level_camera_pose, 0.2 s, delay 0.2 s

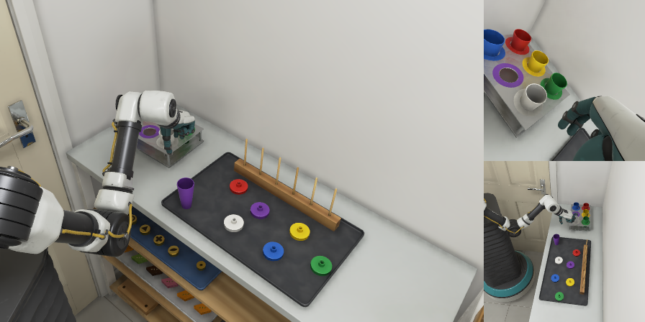R -149 817 963, 0 100 0, 28 0 96, 55, tips 15 11 124, 24 82 125, 6 82 125, -10 41 65, -21 40 59. Base. Camera 1815, 3 67 74, 100 -5 0
R463704491500600500528500596055t500500500i500500500m500500500r500500500l500500500 B500500500

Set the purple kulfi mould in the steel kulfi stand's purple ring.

R471705469500600500538500593055t500499500r500499501l501500500
